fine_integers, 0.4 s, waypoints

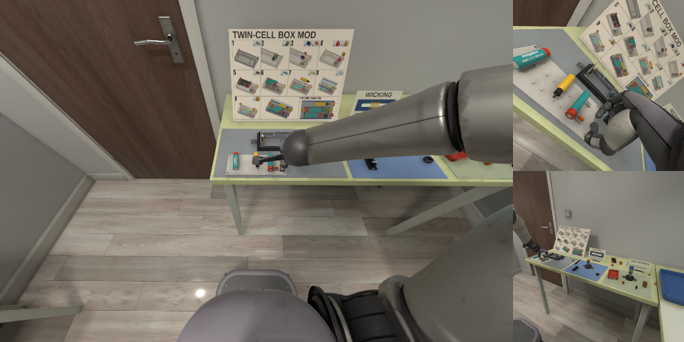R 446 -74 38, 0 3 -100, 100 -9 0, 4, tips 14 26 90, 15 50 92, 5 36 62, -8 34 55. Base. Camera 123 0 455, 58 1 -82, 1 -100 0
44611,-7429,3787,-23063,-21012,-359,400,1442,2650,9012,1517,4989,9155,542,3631,6226,-835,3371,5534,0,0,0

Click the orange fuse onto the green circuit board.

44966,-6811,3052,-23060,-21162,-574,369,1437,2713,9000,1521,5147,9120,537,3644,6255,-836,3368,5549,-26,-22,0
